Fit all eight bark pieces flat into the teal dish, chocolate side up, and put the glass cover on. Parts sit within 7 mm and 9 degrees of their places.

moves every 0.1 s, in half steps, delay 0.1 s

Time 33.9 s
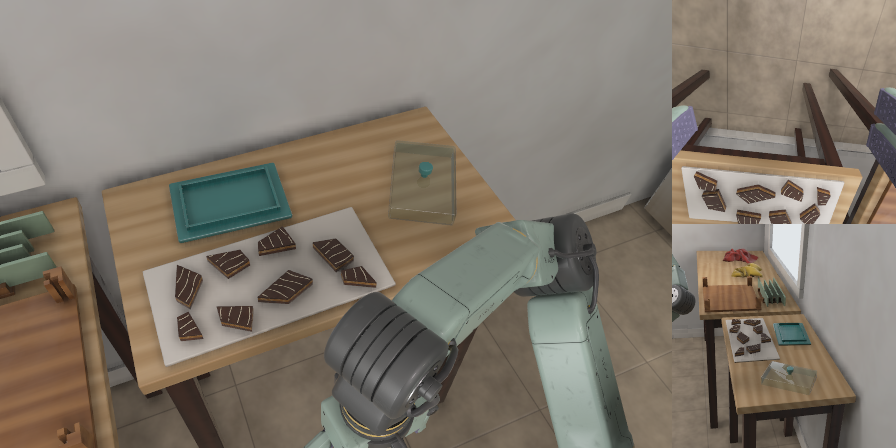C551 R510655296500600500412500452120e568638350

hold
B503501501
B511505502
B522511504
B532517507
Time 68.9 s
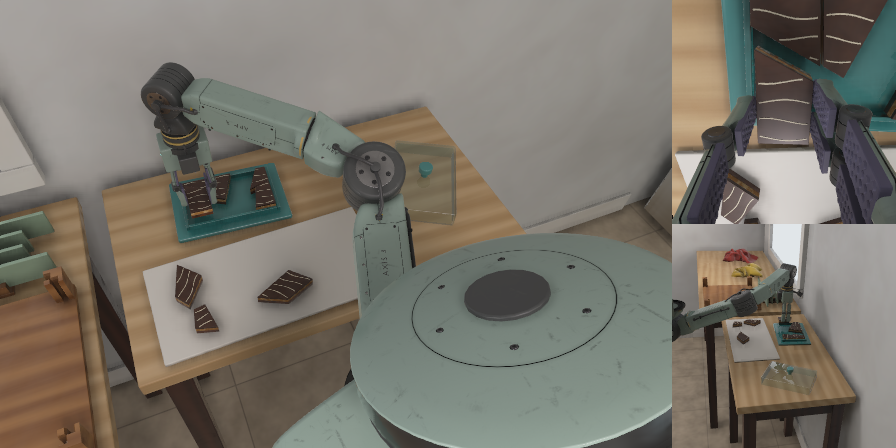C551 R434704435500600499594500533042e516657400

hold
R500502500502500501500
hold
hold
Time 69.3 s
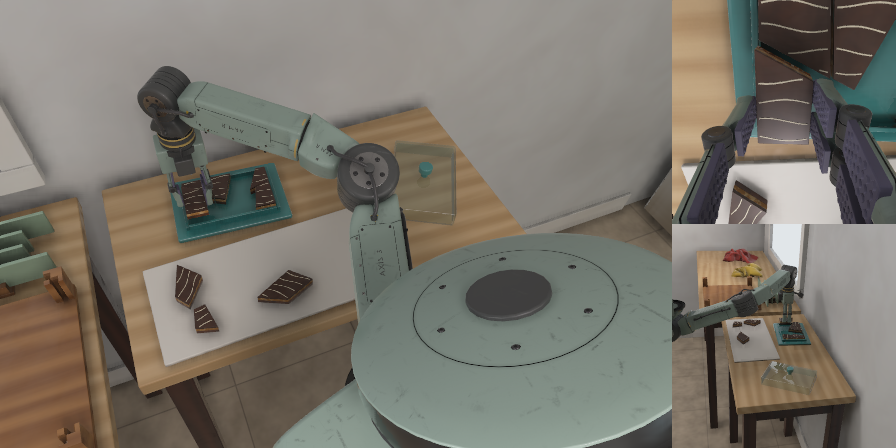C551 R433705435500600500595500532042e516657400

R501506502
R501510502
R501516502
R500516500
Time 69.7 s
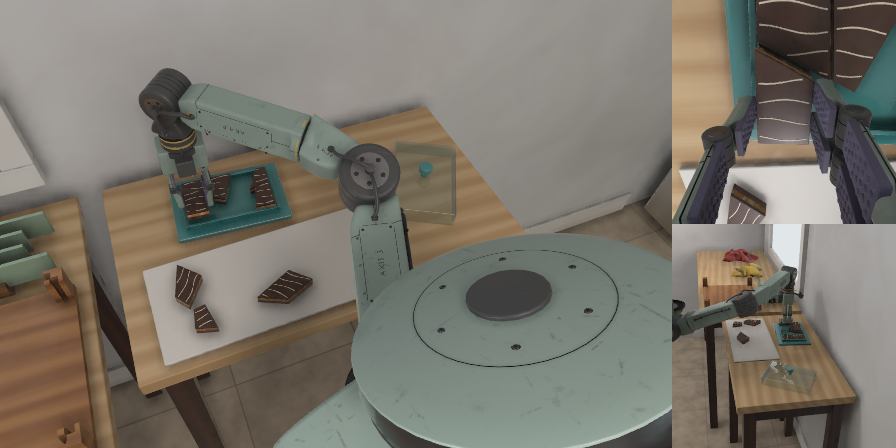C551 R434707435500600500595500532042e516658400

R500516500
R500514500
R500510500
R500506500
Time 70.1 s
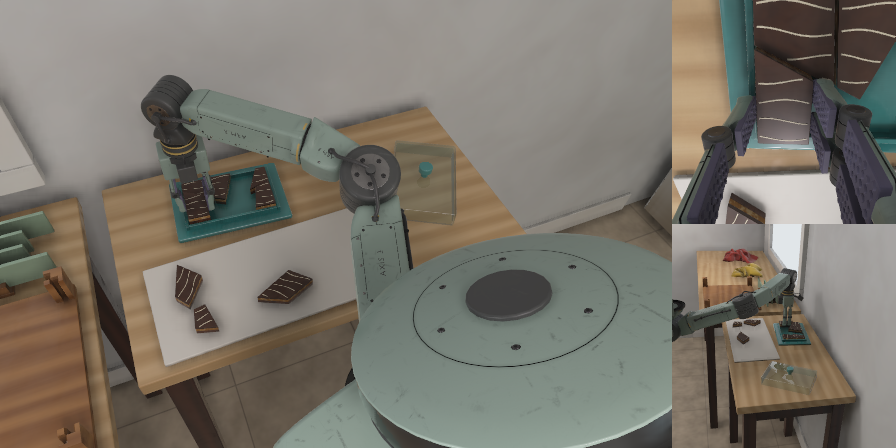C551 R434710435500600500595500532042e517659401

hold
hold
hold
R500500500500500500509
hold
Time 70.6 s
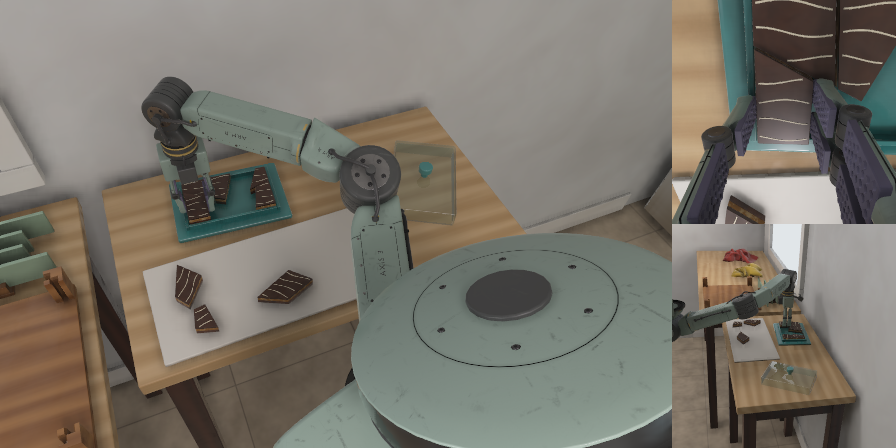C551 R434710435500600500595500532042e517659401

hold
hold
R501490498500502500500
R500472494
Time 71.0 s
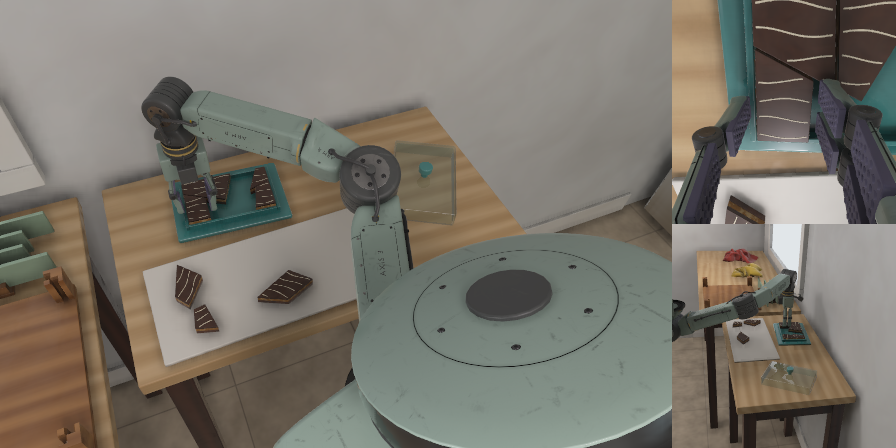C551 R434710435500600500595500532051e517659401

R501456467500512500500
R503454422500526500500e521478491
R504464387500538500506e533486494
R503480366500546500500e529502502
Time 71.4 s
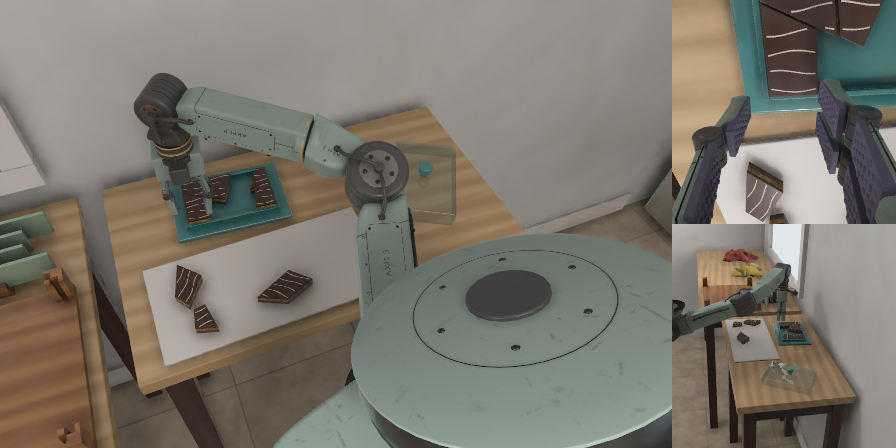C551 R434701421499600501599500516051e521655399

R504496364498548499500e523500500
R505512369498546499500e512504501
R505522389498538499500e502516507
R502528430498524499500e497520510
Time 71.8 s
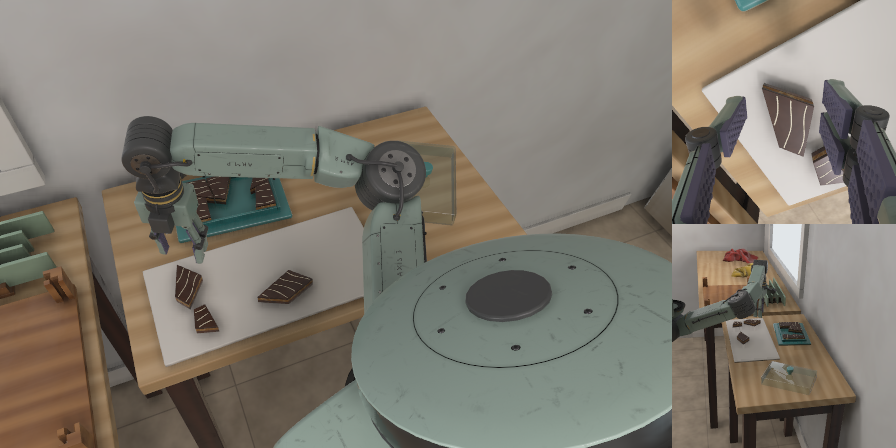C551 R435702395500600501599501484057e524656399

R502526463496512499500
hold
R499502496
R498500499
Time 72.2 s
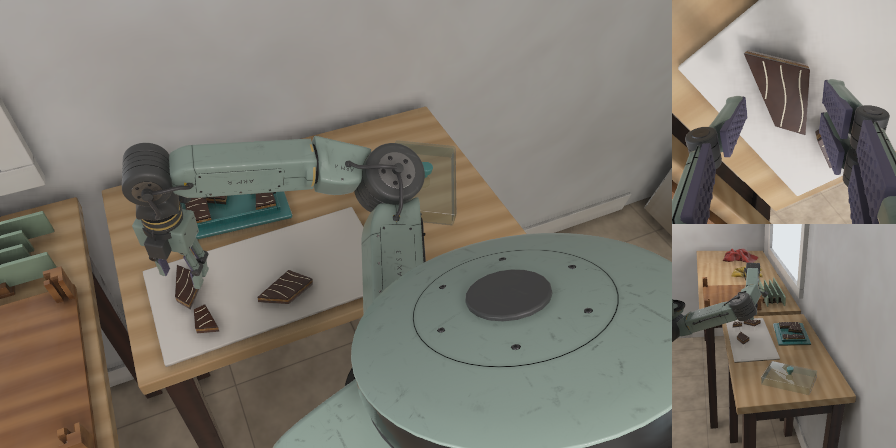C551 R435705390500600500598500479057e524657400

R500500500500500500500
R500508500
R498522499
R498532499
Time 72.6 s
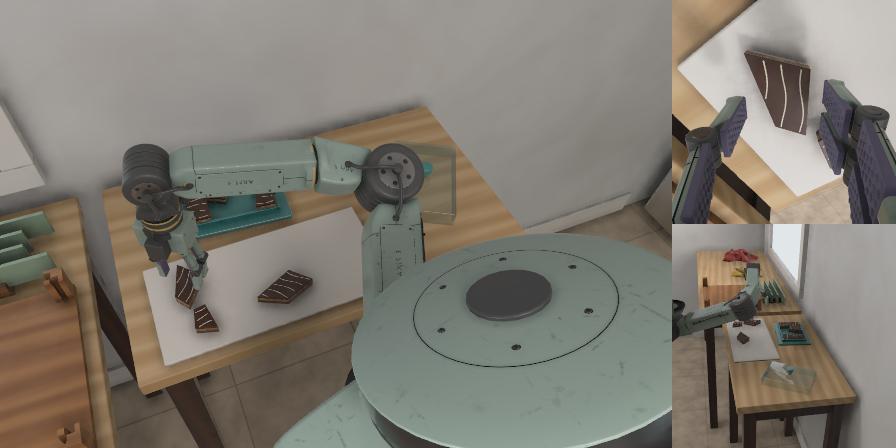C551 R435707390500600500598500479057e524658400

R500532500
R502524501
R500514500
R500506500500500500484
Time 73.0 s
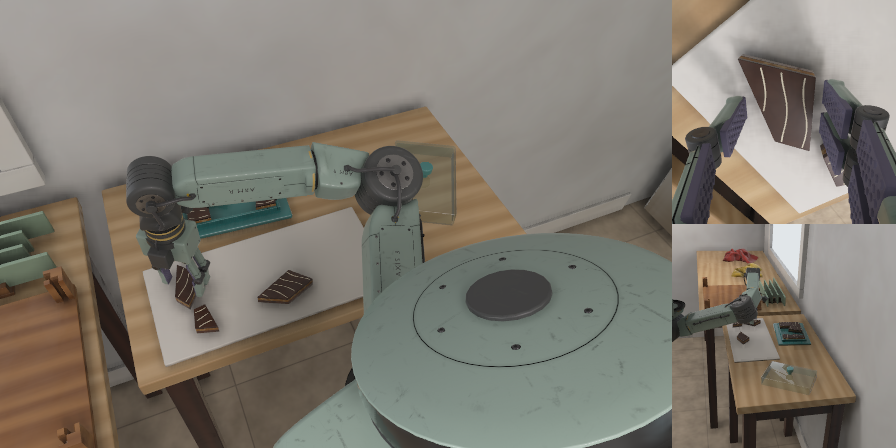C551 R435713390500600500598500479057e524660401

R500502500
hold
hold
hold
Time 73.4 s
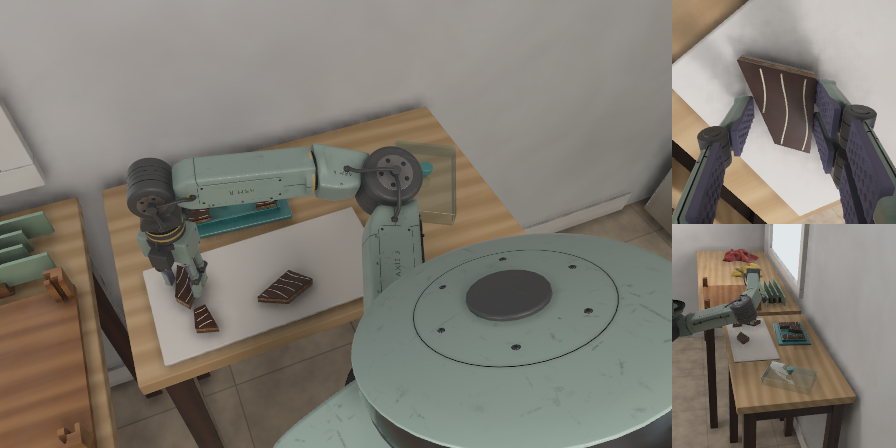C551 R435713390500600500598500479044e524660401

R500500500500500500495
R500490500
R500472500
R509454521500514500500
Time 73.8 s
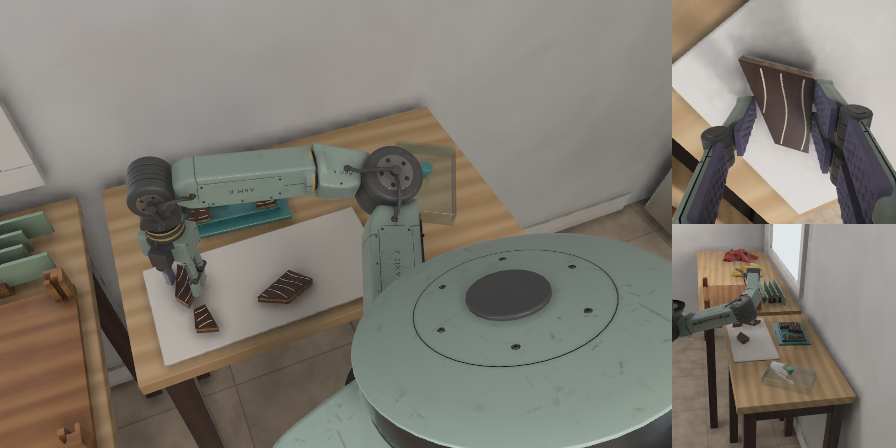C551 R435710390500600500598500479042e524659401

R524446556500536500500
R538454591500556500500
R547470610500566500500
R551484619500572500500
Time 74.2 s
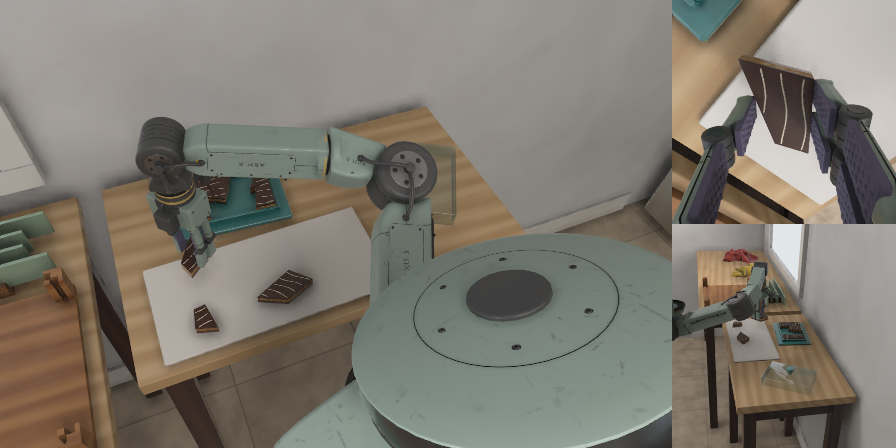C551 R442701406500600499584500446042e531654398

R552492620502574501500
R551502617502572499500e521502498
R548512613502570499500
R539522592500556500500
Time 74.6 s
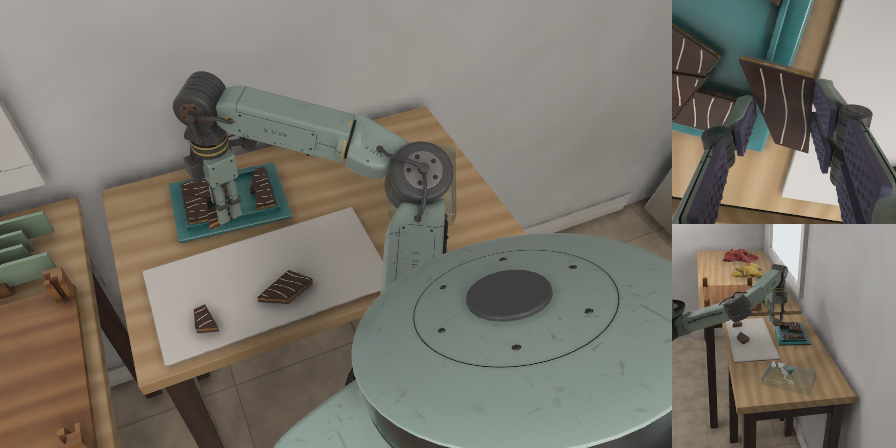C551 R453701431500600499545499411042e535654398

R524526558502536501500
R513522530502520499500
hold
hold
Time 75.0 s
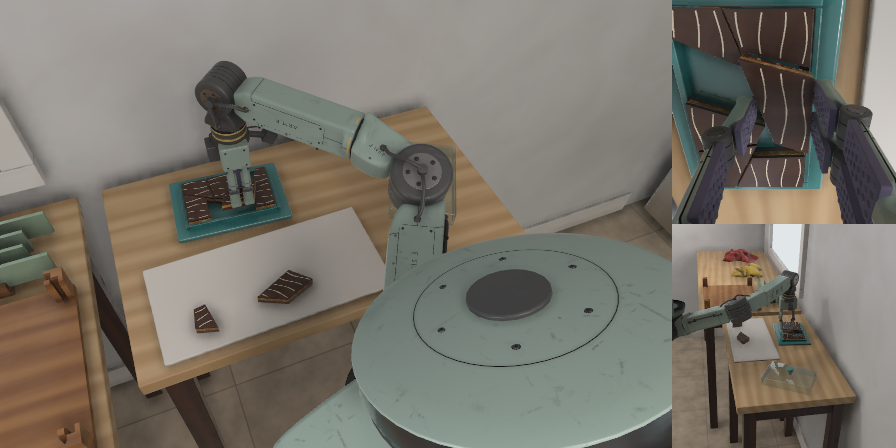C551 R456705439500600500528500404042e536656398

R498500499
hold
R498504499
R499508498500498500500
R499514498
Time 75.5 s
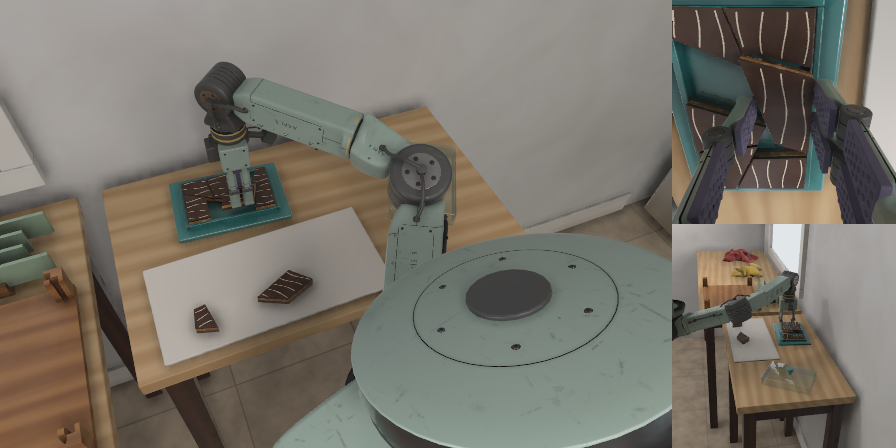C551 R456706439500600500529500404042e535656399

R500520500
R500522500
R500520500
R500514500
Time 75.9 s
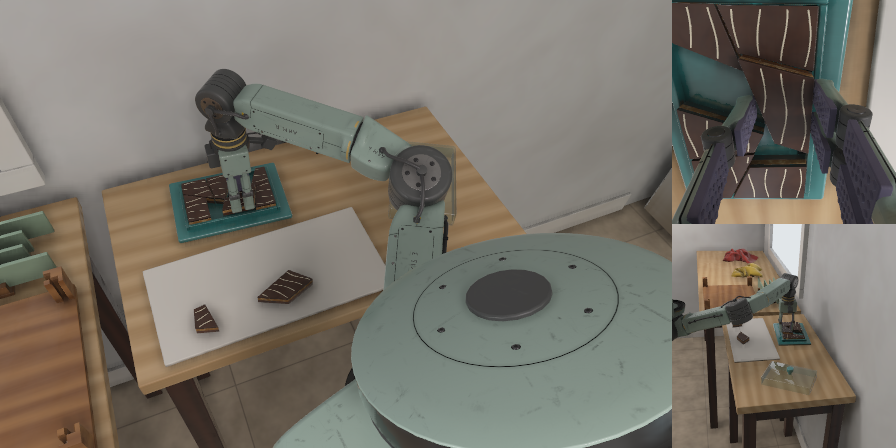C551 R456710439500600500530500404042e536658399

R500510500
hold
R500502500
hold
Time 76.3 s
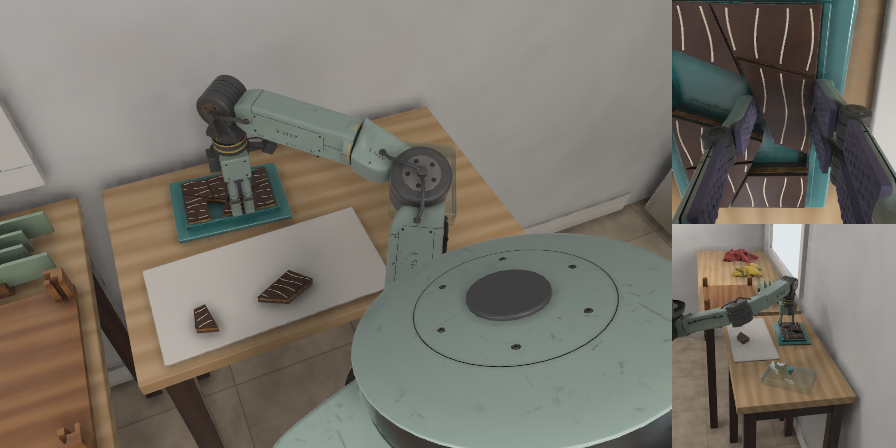C551 R456712439500600500530500404042e536659399

hold
R500500500500500500510
hold
hold
hold
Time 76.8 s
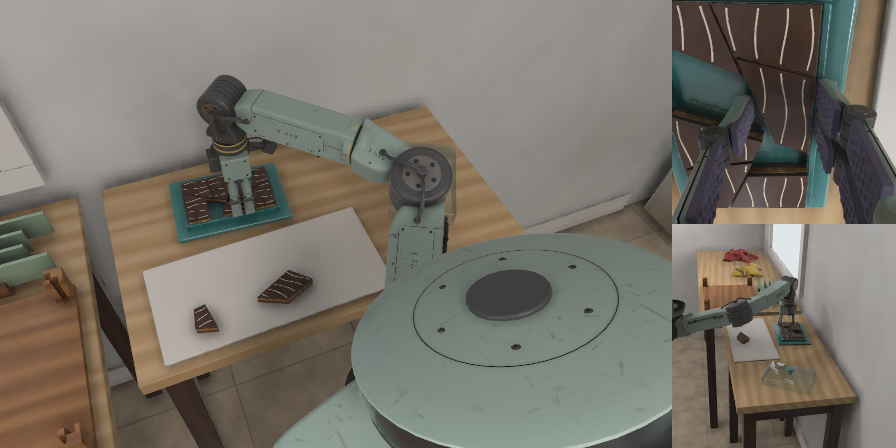C551 R456712439500600500530500404052e536659399

hold
hold
R501490498
R503474495500498500500
R513460475500492500500
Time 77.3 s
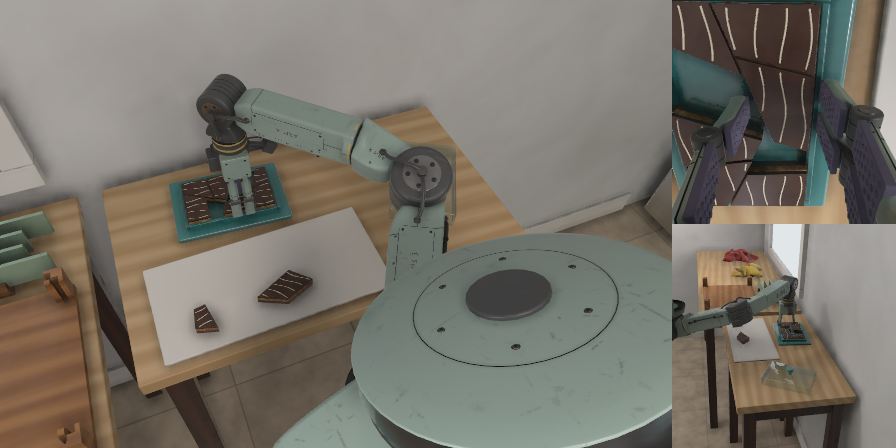C551 R456709439500600500530500405052e536657399

R531456440500484500500
R548460405500476500506e574496479
R559472390500470500500e584516481
R563484382498466499500e585516475
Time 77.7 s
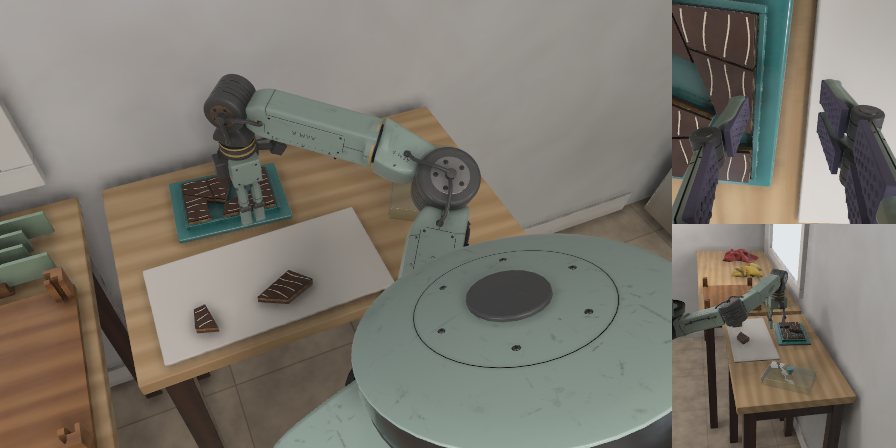C551 R465701421500600501545501411058e550656394

R562494378498466499500e583508469
R559504381498468499500e575510468
R558512387498470499500e566516470
R548520407496476499500
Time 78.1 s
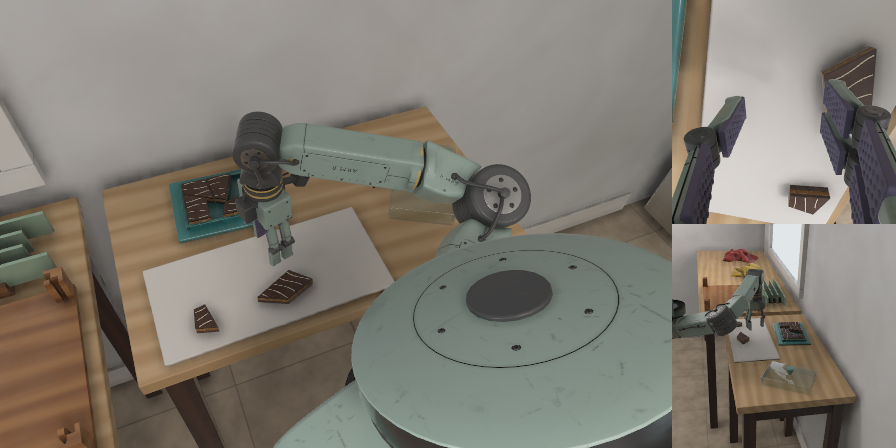C551 R477702397499600502564502423058e566658388

R531524440496484499500
R515522469496490499500
hold
hold
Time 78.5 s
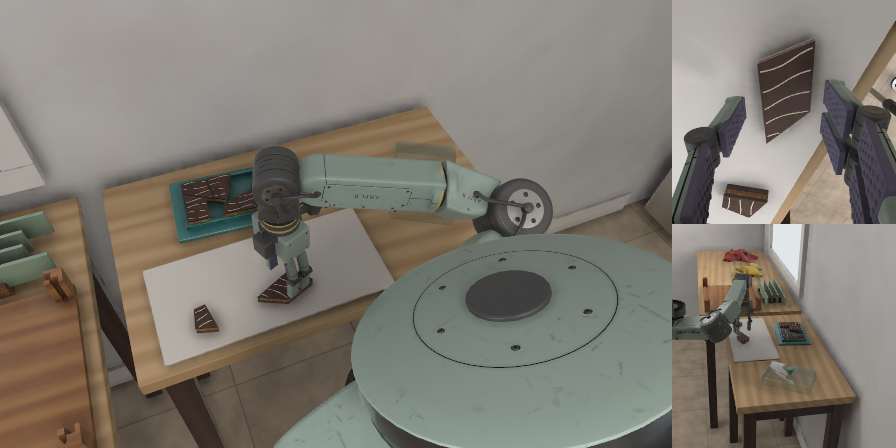C551 R481706388500600500570500429058e570661386

R500500500
hold
R500508500
R500520500
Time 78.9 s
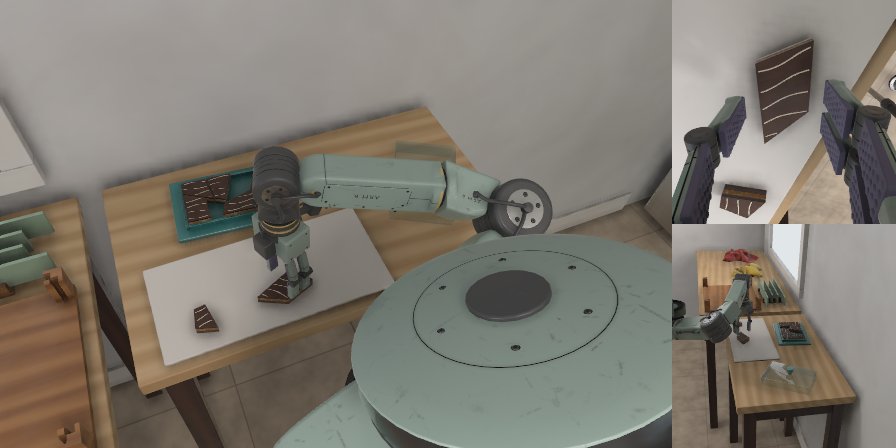C551 R481706388500600500570500429058e570661386

R500528500
R500528500
R500522500
R500514500
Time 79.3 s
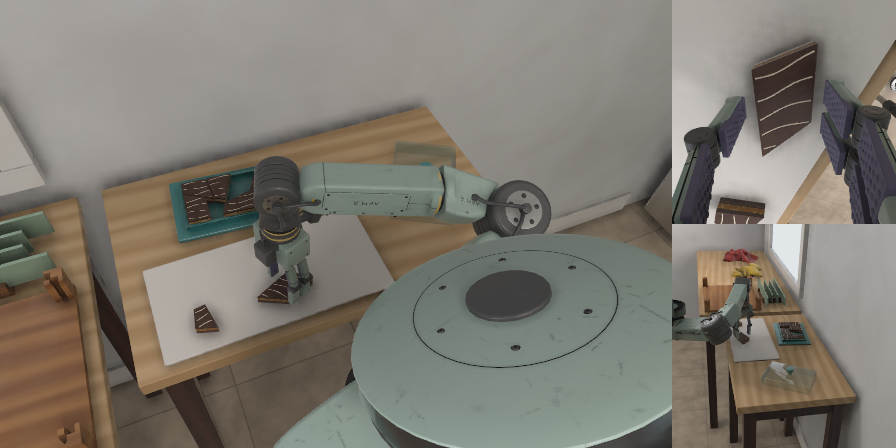C551 R481711388500600500570500429058e571663387

R502508501500500500484
hold
R500500500
hold
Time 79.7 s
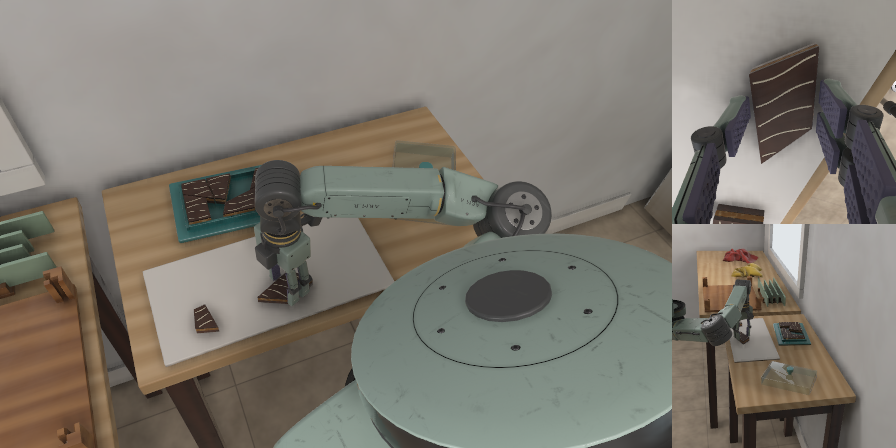C551 R482713388500600500570500429046e571663387

hold
R500500500500500500495
R500490500
R500470500
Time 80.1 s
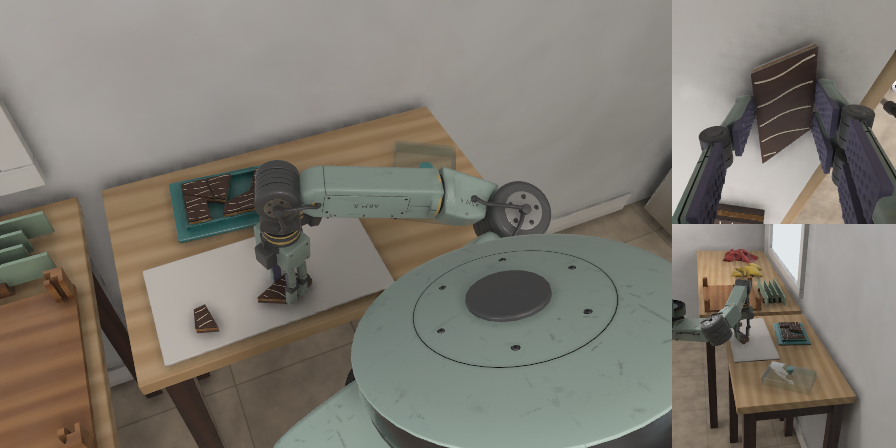C551 R481712388500600500570500429044e571663386

R490456520500494500500
R474450557500482500500e465494522
R460458593500472500500e444504537
R451472613502466501500e435510540
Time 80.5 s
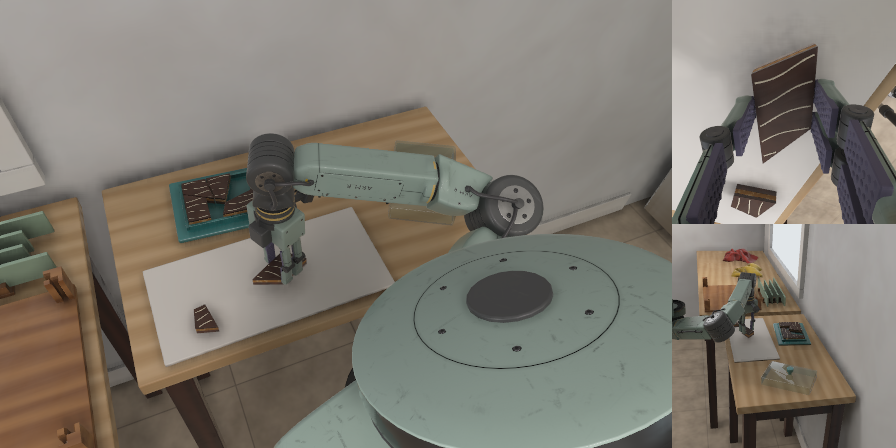C551 R477702399500600499578499437043e565662390

R446482624502462501500e426514542
R445490626502460501500
R445496626504460501500
R444500630504458501500
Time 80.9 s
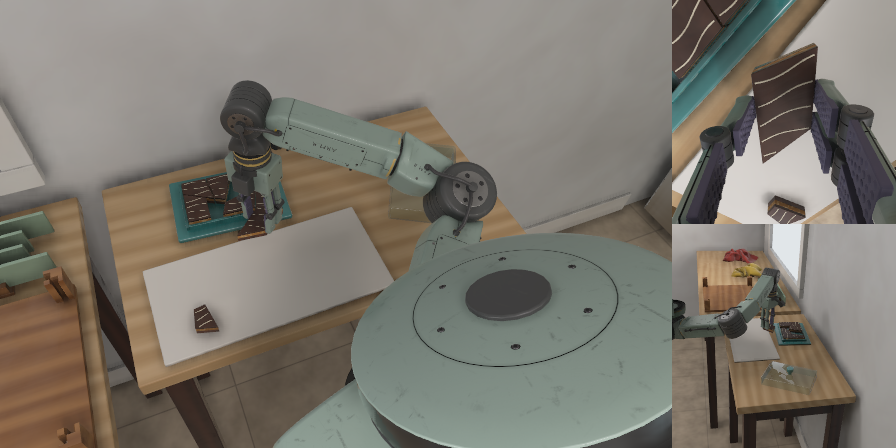C551 R466700425500600498592499462043e548664399

R446508624504460501500
R447516618504462501500
R458522592504470501500
R473524561504482499500
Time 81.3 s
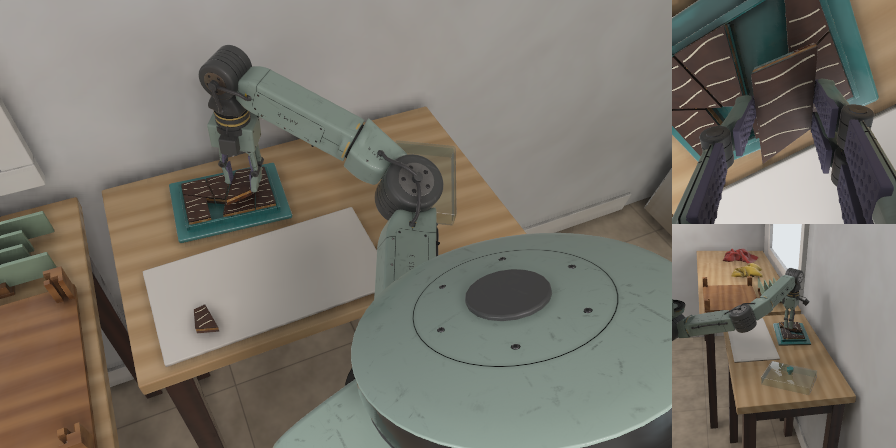C551 R456702448500600499599500487043e529667403

R487522534504490499500
R496512514502496501500
hold
hold
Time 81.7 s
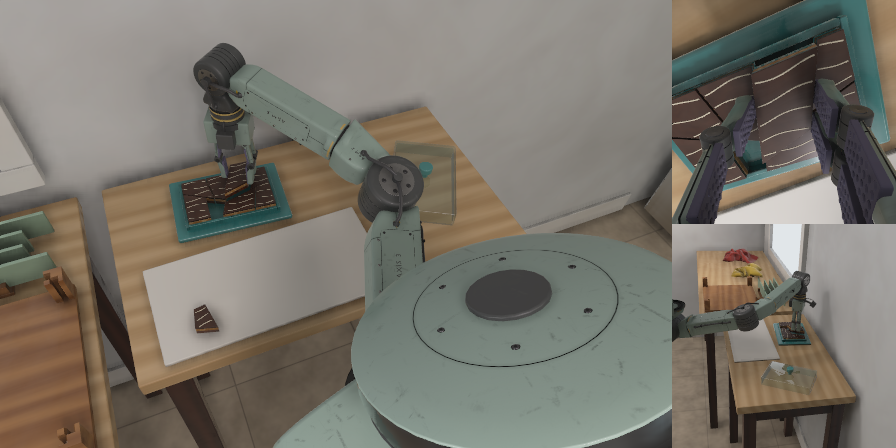C551 R454705453500600500600500491043e526668404

hold
R498510499
R498518499
R500522500
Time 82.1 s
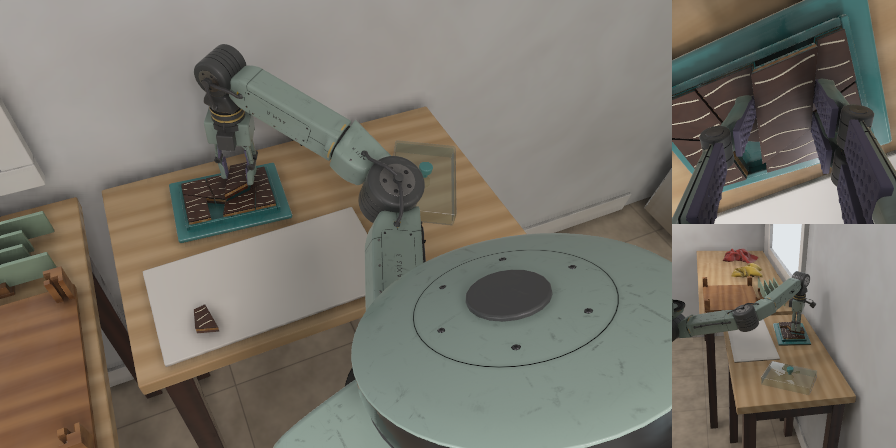C551 R454707452500600500600500491043e526669404

R500520500
R500514500
R500508500
hold
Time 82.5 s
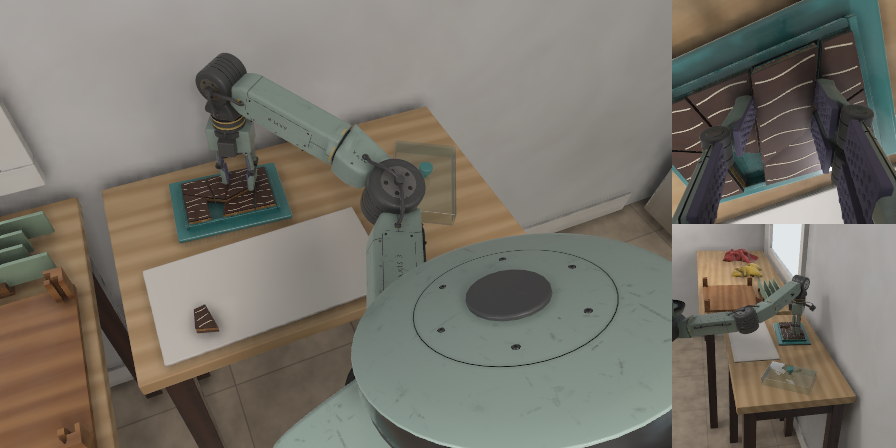C551 R454710452500600500600500491043e527671404

hold
hold
R500498500500500500510
hold
hold
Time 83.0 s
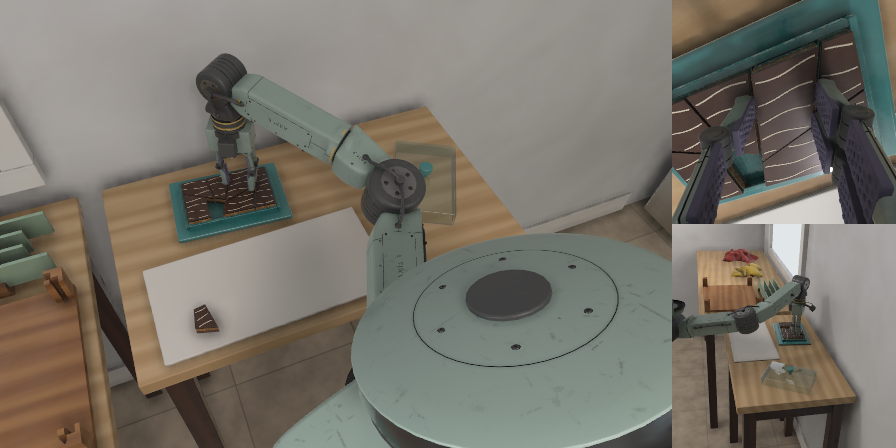C551 R454710452500600500600500491049e527671404

hold
R501492498500498500500
R499478496
R497464472500494500500
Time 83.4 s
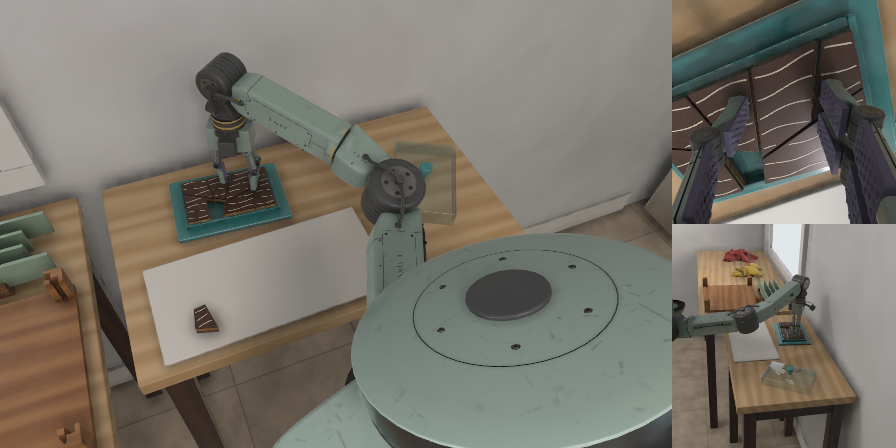C551 R454708452500600500600500492053e527670404

R494460432500484500500e524464488
R491466396500476500494e540460484
R489476379500472500500
R488486370498470499500
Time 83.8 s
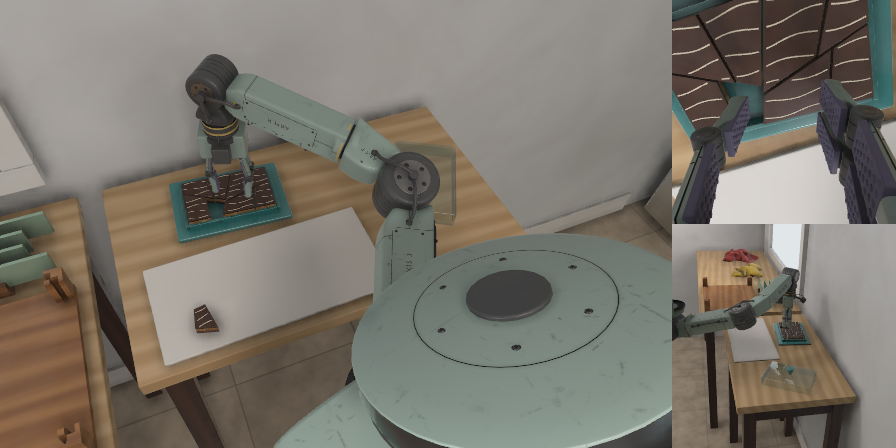C551 R452701433500600501600500507048e534663401

R488492370498470499500
R487494366498470499500
R487498364498470499500
R487504366498470499500
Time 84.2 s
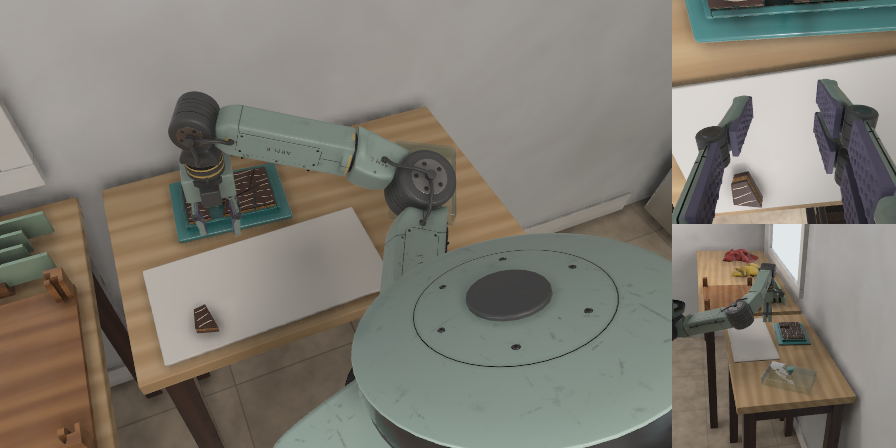C551 R449700406500600501596500528047e537660400

R486508368498470499500
R487510372496470499500e472502505
R489516379496472499500
R491520404498478499500
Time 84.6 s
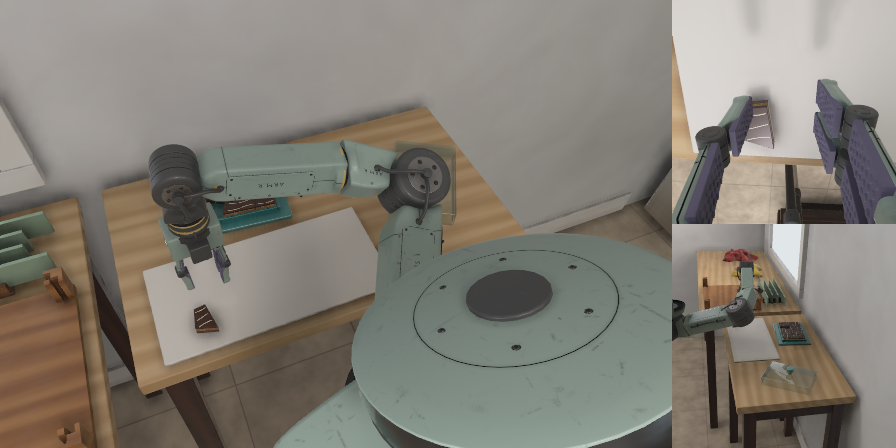C551 R446702379500600501588499547047e532659400

R493524434498484501500
R497518466498492501500
R499510487
hold
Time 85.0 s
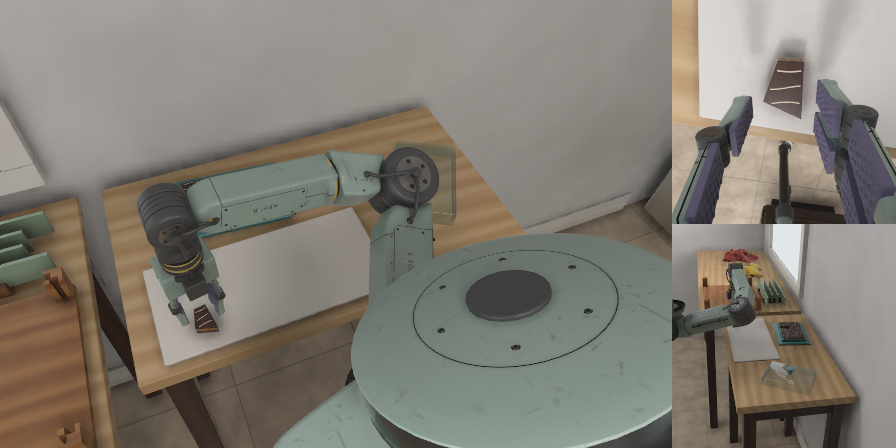C551 R446705370500600501584500554047e529660401

hold
hold
R500514500
R500526500
R500530500
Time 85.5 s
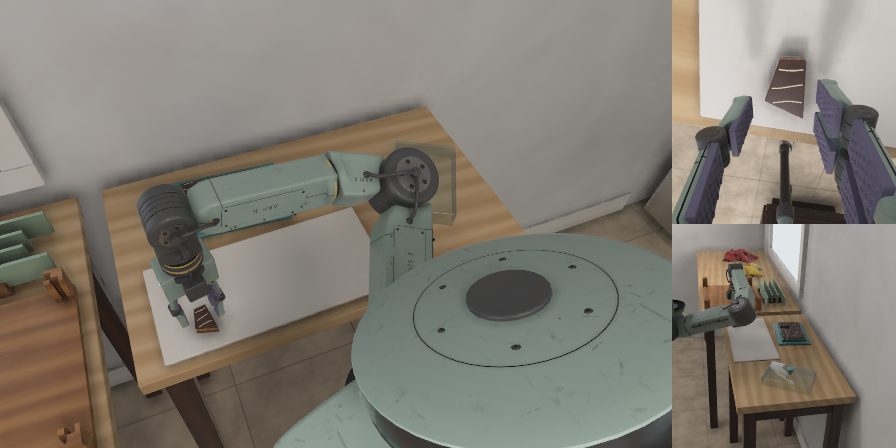C551 R446707370500600500584500554047e529661401

R500526500
R500518500
R500510500500500500484
R500504500
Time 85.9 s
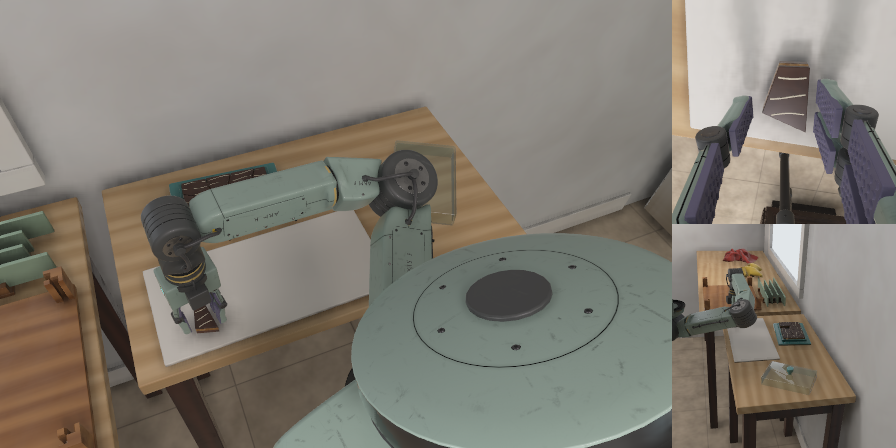C551 R446712370500600500584500554047e530663402

hold
hold
hold
hold
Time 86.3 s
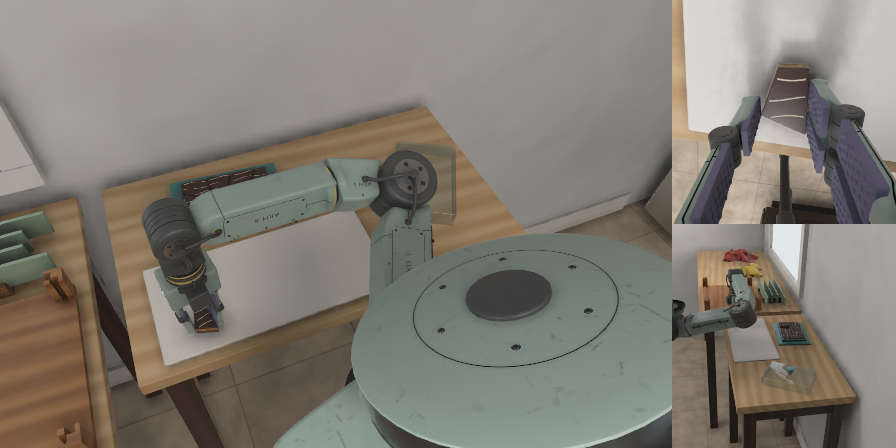C551 R446712370500600500584500554034e530663402

R499496502
R500480500500500500497
R499464504500494500500
R500456525500468500500
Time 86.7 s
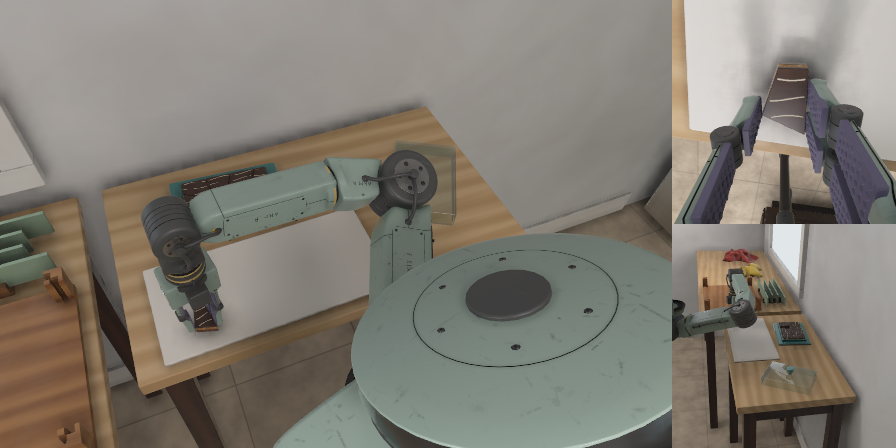C551 R446710370500600500584500554034e529661401

R499458551500438500500
R498468570500416500500e503516505
R496480578500404500500e508508502
R497488580501400498500e509498498
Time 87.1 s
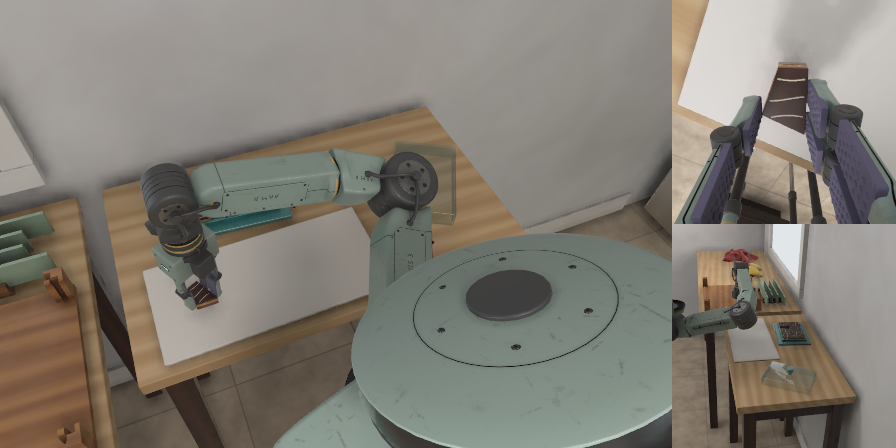C551 R445702381500600500550501586033e530664402

R499490581502400501500e509492496
R498492582502398501500e507496498
R498494582502396501500e502496499
R497496580502400501500e496500501
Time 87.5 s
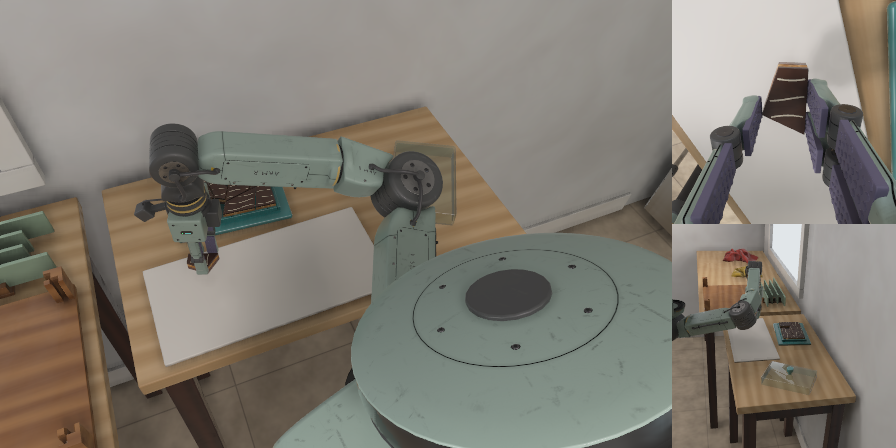C551 R445700399500600499479501598033e532664402

R497498580502400501500e494494498
R497500580502398501500e492498500
R496500582502396501500e484508504
R496504582500396500500e483500502
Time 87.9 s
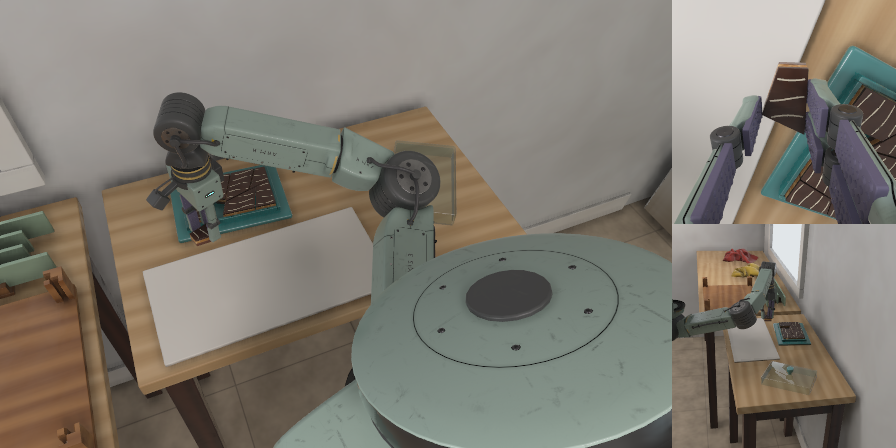C551 R444700416500600500419500559033e529664402

R497508580502400501500e481500501
R496510576502404501500
R498516570502412501500
R497520551502434501500
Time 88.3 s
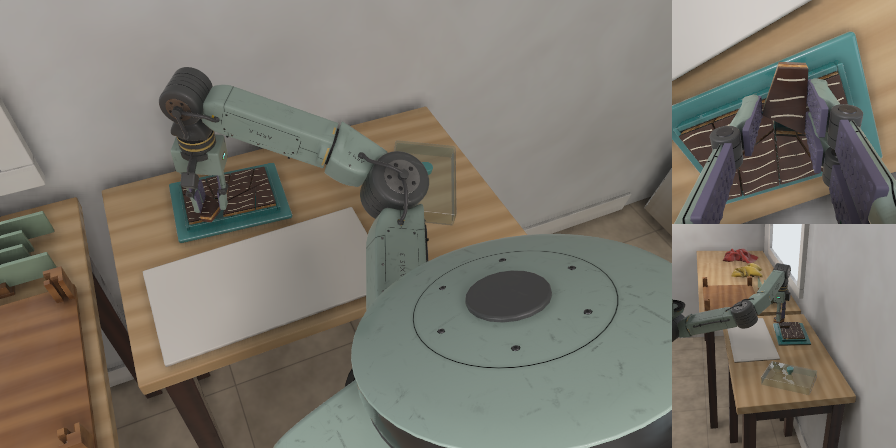C551 R444701432500600499400500493033e525666403

R498522529502460501500e495504503
R499514512502480501500e500496500
hold
hold
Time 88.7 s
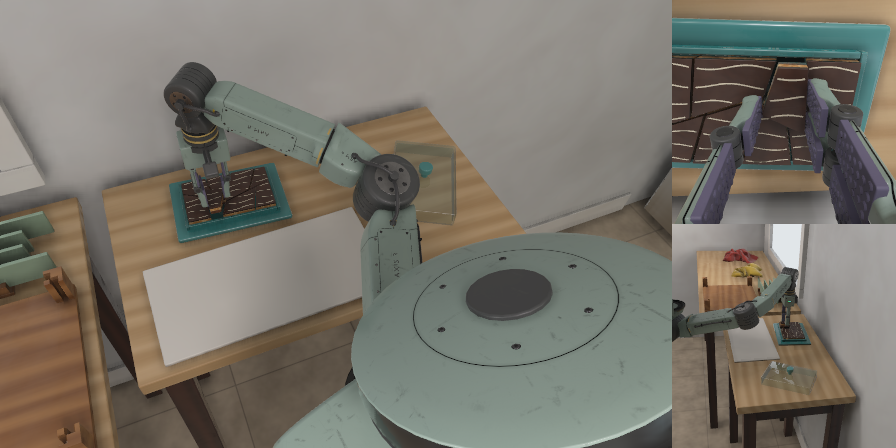C551 R444705438500600500405500468033e524667404

hold
hold
hold
R500510500
R500520500
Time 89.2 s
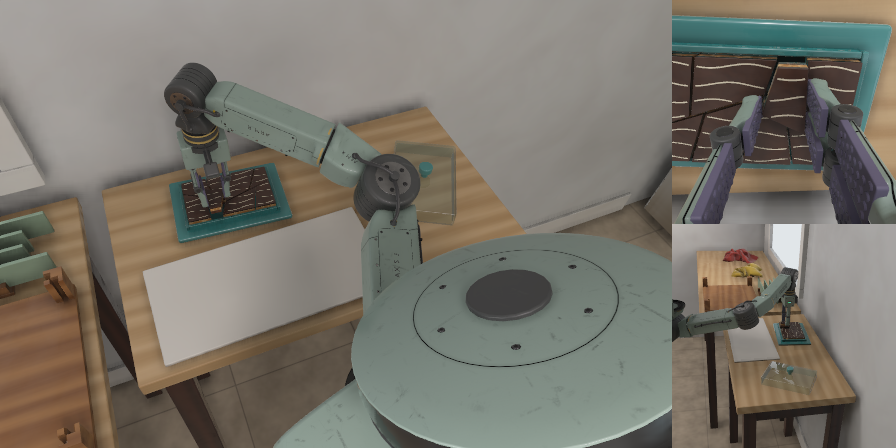C551 R444705438500600500405500468033e524667404

R499524502
R499520502
R500514500
R500508500
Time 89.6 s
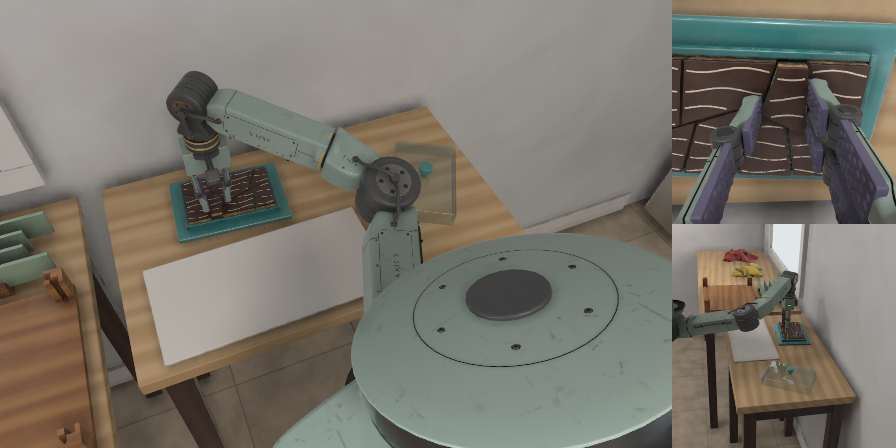C551 R443710438500600500405500468033e525669404

hold
hold
hold
R500500500500500500509
hold
